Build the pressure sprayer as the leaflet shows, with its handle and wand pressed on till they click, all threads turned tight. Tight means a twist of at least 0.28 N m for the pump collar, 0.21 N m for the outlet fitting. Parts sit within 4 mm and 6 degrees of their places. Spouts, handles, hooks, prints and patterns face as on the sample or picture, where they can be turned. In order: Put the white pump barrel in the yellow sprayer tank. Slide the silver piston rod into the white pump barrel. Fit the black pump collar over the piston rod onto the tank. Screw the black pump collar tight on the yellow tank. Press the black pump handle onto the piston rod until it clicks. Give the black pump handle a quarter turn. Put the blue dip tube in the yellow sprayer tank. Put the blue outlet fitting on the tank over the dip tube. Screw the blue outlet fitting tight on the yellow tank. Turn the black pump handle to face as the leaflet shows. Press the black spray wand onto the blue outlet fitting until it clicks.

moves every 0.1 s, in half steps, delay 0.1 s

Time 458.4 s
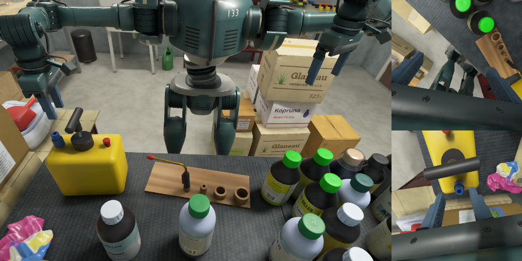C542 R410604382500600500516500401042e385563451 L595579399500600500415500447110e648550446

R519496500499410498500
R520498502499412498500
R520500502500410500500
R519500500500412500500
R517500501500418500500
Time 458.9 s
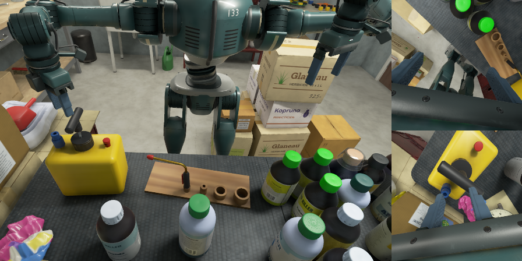C542 R416603382500600500585500448042e386562450 L595579399500600500415500447110e648550446

R515500501500428500500
R511500501500448500500
R506502500500468500500
R502502499500484500500
hold
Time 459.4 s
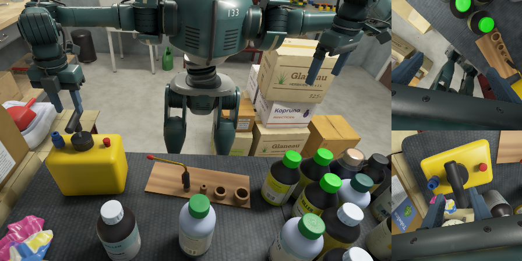C542 R419603382499600500600501502042e386562448 L595579399500600500415500447110e648550446

R500500500
hold
R500502500
R500510500499500498500
R498522501499498498500
R498536501499496498500
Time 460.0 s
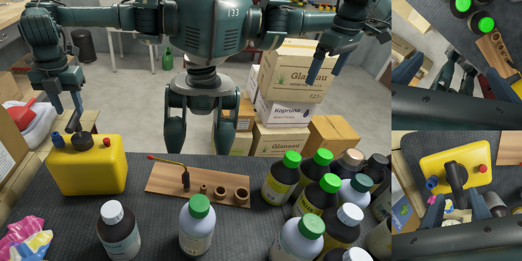C542 R419605382500600500600500505042e386562448 L595579399500600500415500447110e648550447

R500546500
R500540500500498500500
R500528500
R500514500
R500504500
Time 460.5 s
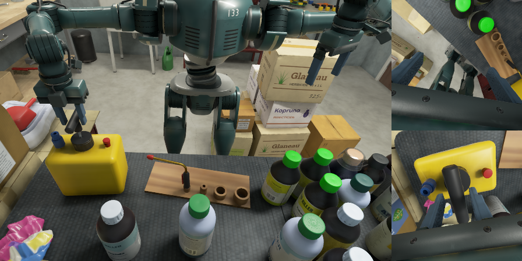C542 R419614382500600500600500507042e386564450 L595579399500600500415500447110e648550447

hold
R500500500500500500468
hold
hold
hold
hold
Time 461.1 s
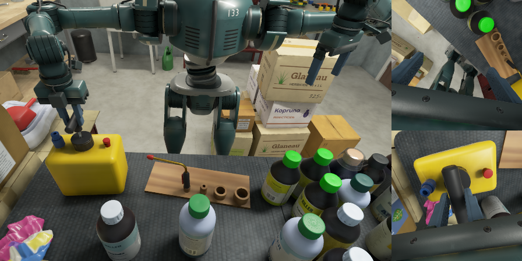C542 R419614382500600500600500507023e386564450 L595579399500600500415500447110e648550447

hold
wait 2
R500500500500458500500e500492500 Le501500502
R500500500500414500500
R500500500499398498500
R500500500499396498500
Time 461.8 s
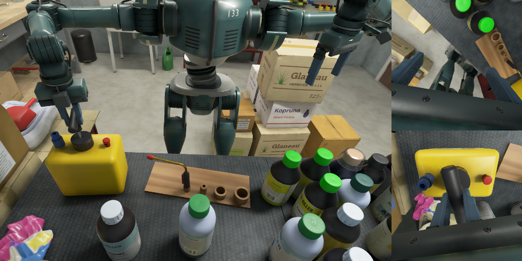C542 R419614382500600500593500538022e386563450 L595579399500600500415500447110e648550447

R500500500500396500500
R499500498502398499500
R497500499501396497500
R498500501499402498500
R500500500500440500500
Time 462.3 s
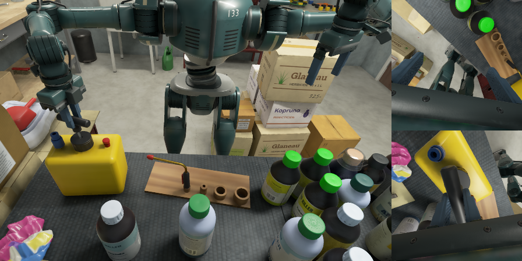C542 R419614382500600500521500598022e386564450 L595579399500600500415500447110e648550447

R500500500502480499500
hold
hold
R500500500500500500514
hold
